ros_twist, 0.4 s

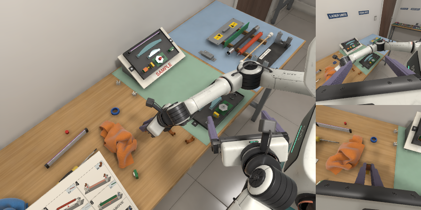R 634 62 59, 58 -1 -82, -3 -100 0, 17. L 307 75 390, 44 -75 -50, -82 -56 13, 128. Base. Camera 267 499 963, 34 -49 -80, -84 -54 -2

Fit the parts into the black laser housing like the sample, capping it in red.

right_twist: {linear: {x: -0.091, y: -0.080, z: 0.078}, angular: {x: 0.00, y: 0.01, z: 0.64}}
right_gripper: {position: 0.011}
left_twist: {linear: {x: 0.000, y: 0.000, z: 0.000}, angular: {x: 0.00, y: 0.00, z: 0.00}}
left_gripper: {position: 0.128}
cmd_vel: {linear: {x: 0.000, y: 0.000}, angular: {z: 0.000}}
